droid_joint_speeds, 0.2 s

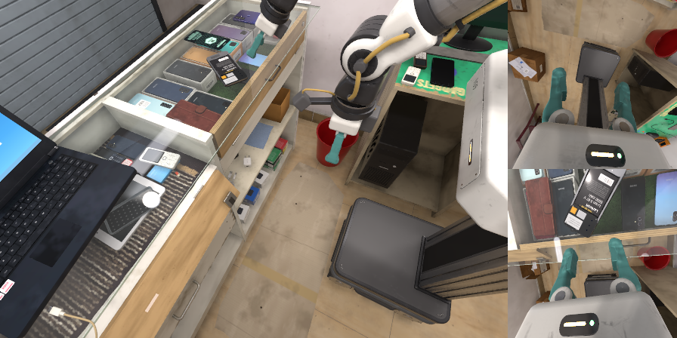R joints -14 47 -2 71 -3 32 9, 658 -50 1017, 50 6 -87, 12 -99 0, 47. L joints -7 13 -1 129 0 39 6, 376 143 980, 0 0 -100, 0 -100 0, 72. Torso joints 691. Camera 363 479 1368, 30 -45 -84, -89 -46 -7

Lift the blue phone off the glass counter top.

[0.00, 0.62, -0.07, -0.51, -0.04, -0.65, 0.05, 0.35, 0.00, 0.01, 0.00, -0.01, 0.00, 0.00, 0.00, 0.00, 0.000]
